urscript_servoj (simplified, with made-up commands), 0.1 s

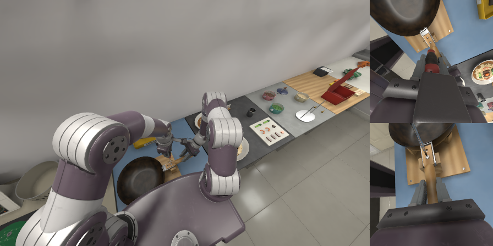R joints 23 39 47 96 60 43 9, 302 -151 112, -10 69 -72, 99 1 -13, 27. L joints -46 12 30 103 0 35 95, 305 -67 270, 0 -1 -100, 76 -65 0, 30. Torso joints 883. Base. Camera 11 -33 892, 56 -25 -79, -41 -91 0
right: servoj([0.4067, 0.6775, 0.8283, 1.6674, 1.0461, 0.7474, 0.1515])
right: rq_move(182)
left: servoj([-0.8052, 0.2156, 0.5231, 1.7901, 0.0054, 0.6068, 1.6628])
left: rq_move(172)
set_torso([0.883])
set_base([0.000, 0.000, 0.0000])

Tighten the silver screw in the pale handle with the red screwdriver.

right: rq_move(208)
left: servoj([-0.8041, 0.2104, 0.5248, 1.7961, 0.0029, 0.6051, 1.9517])
left: rq_move(198)
set_base([0.000, 0.000, 0.0001])
